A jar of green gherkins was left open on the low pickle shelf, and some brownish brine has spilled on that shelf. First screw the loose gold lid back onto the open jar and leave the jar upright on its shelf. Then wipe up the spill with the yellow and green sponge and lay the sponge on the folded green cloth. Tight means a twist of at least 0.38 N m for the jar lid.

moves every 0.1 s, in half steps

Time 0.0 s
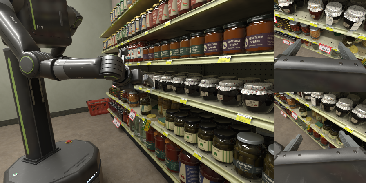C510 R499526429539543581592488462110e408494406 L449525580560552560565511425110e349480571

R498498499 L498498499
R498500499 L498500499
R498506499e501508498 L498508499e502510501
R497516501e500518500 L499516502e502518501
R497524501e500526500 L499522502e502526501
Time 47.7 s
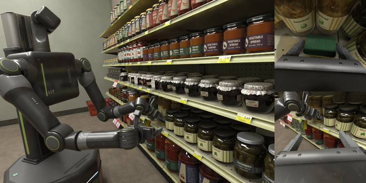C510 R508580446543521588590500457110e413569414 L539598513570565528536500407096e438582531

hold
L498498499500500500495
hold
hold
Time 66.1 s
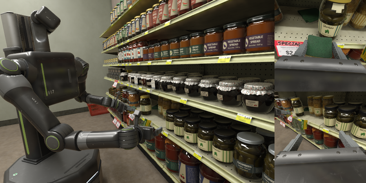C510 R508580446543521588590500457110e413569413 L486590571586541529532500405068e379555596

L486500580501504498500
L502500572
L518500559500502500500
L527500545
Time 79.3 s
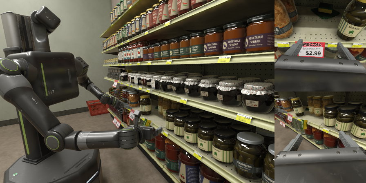C510 R508580446543521588590500457110e413569413 L479590589586544527530500405102e382529612

done
